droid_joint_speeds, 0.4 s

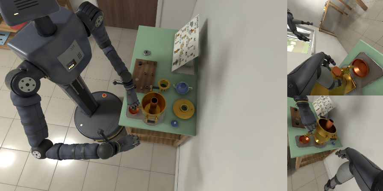R joints 29 38 -34 97 66 -69 -33, 520 -171 268, 0 0 -100, 46 89 0, 96, tips 15 -12 123, 21 106 124, 4 106 125, -13 107 122, -28 104 102. L joints -11 16 -25 111 17 -49 -51, 412 93 150, 43 17 -89, -39 92 -1, 32, tips 14 -15 124, 15 -79 125, 6 -44 69, -10 -40 61, -21 -39 55. Torso joints 885. Base. Camera 675 -268 1313, -20 35 -92, 85 52 1

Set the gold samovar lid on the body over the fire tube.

[0.00, 0.00, 0.00, 0.00, 0.00, 0.00, 0.00, 0.00, 0.000, 0.000, 0.000, 0.000, 0.000, 0.000, 0.000, 0.000, 0.000, 0.000, 0.000, 0.000, 0.000, 0.000, 0.000, 0.00, 0.00, 0.00, 0.05, -0.01, -0.05, 0.02, 0.67, 0.000, 0.000, 0.000, 0.000, 0.000, 0.000, 0.000, 0.000, 0.006, 0.000, 0.001, 0.003, 0.002, 0.000, 0.006, 0.000, 0.000, 0.000, 0.000]
